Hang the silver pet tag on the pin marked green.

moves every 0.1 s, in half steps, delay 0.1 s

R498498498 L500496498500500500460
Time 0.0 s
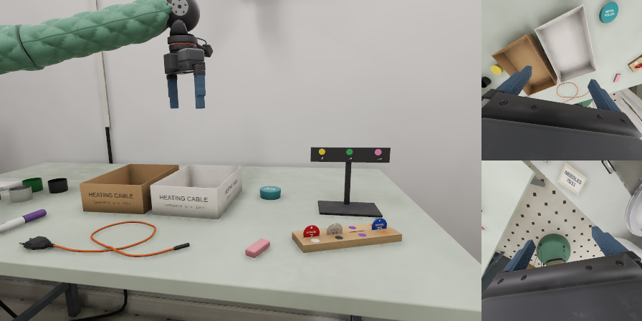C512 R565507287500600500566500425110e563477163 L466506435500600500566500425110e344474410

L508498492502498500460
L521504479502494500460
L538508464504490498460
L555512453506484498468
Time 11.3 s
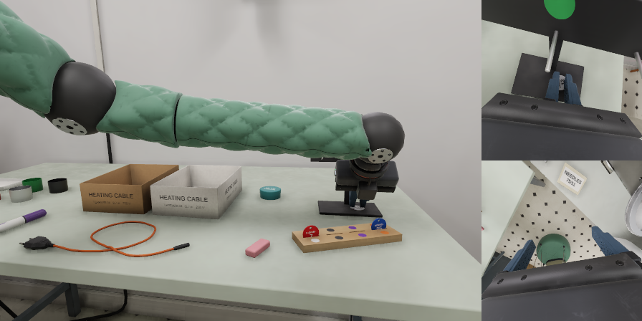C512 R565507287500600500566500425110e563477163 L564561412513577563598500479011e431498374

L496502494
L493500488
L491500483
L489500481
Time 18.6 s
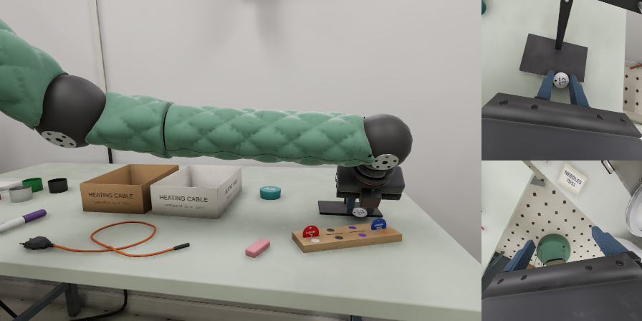C512 R565507287500600500566500425110e563477163 L561561400513577563598501478030e428503373

L496474496513518515500
L498476496515520517500
L498478496515522519500
L496480496517524521500
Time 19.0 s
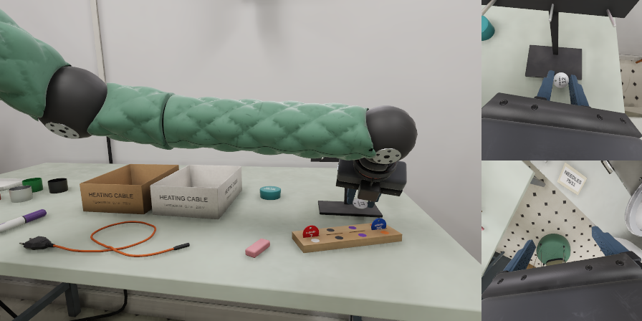C512 R565507287500600500566500425110e563477163 L561556399514572568594513468030e428499376

L496480498517524519500
L496482496517522519500
L498480496517524521500e516476507
L498480498517524521500e515474509
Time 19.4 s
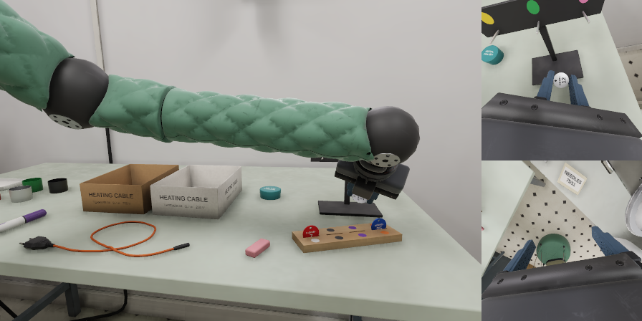C512 R565507287500600500566500425110e563477163 L561552399516565574583531454030e428496379

L496482500515522519500e511476509
L496486498515522519500
L498482498517524519500
L496484496517524521500
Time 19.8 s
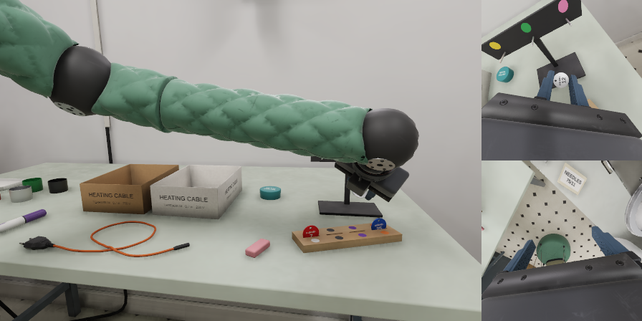C512 R565507287500600500566500425110e563477163 L561549398520558579568549446030e428490383

L496484498517524521500
L496484498515524519500
L496484500515524519500
L496484500517524519500
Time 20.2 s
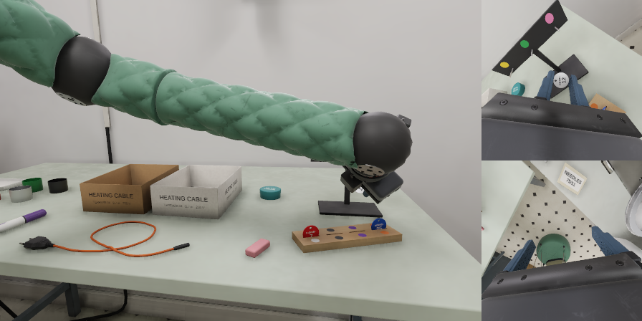C512 R565507287500600500566500425110e563477163 L561546398526552581549566443030e427486387

L494484498517524519500e507474512
L494484498517522519500e509472511
L496482500517522519500
L496484500515524521500
